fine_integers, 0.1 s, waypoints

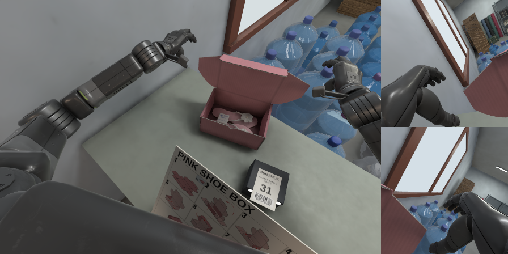R 643 -265 248, 63 11 -77, 78 -7 63, 84, tips 15 -3 124, 21 96 126, 4 96 125, -13 97 122, -27 94 107. L 652 209 249, 55 -22 -80, -81 8 -58, 84, tips 15 3 125, 21 -96 125, 5 -97 126, -12 -97 122, -28 -97 106. Base. Head 17 56. Camera 62 21 666, 53 16 -83, 29 -96 0
64276,-26473,24844,18989,18376,7914,8392,1520,-291,12417,2092,9603,12566,414,9598,12502,-1299,9652,12195,-2656,9364,10743,65166,20915,24909,-17861,20729,-8044,8429,1514,290,12458,2134,-9593,12543,453,-9684,12577,-1245,-9689,12185,-2770,-9723,10604,0,0,0,2986,9800

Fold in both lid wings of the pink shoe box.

65292,-25974,24464,18939,18311,7986,8382,1527,-230,12415,2087,9603,12559,419,9606,12500,-1291,9627,12175,-2742,9702,10555,68220,19440,24800,-17763,20586,-8187,8477,1525,237,12449,2127,-9546,12531,456,-9700,12577,-1239,-9643,12179,-2726,-9730,10561,-15,-16,10,3029,9703
